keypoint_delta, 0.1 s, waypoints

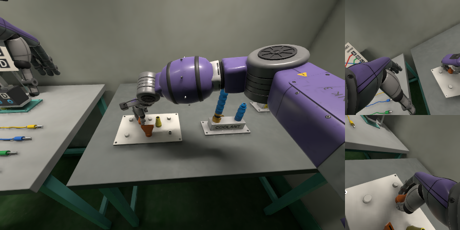R -135 372 416, 0 100 0, -53 0 85, 19, tips 16 30 124, 23 65 125, 5 63 125, -10 40 58. L -316 137 301, 0 100 0, 30 0 -95, 96, tips 15 12 123, 21 -106 124, 4 -106 125, -13 -107 122. Camera 399, 0 64 77, 100 0 0

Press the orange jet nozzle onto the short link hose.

R505476498491500514507500489t500516495i499493498m500491497r500500500 L500500500
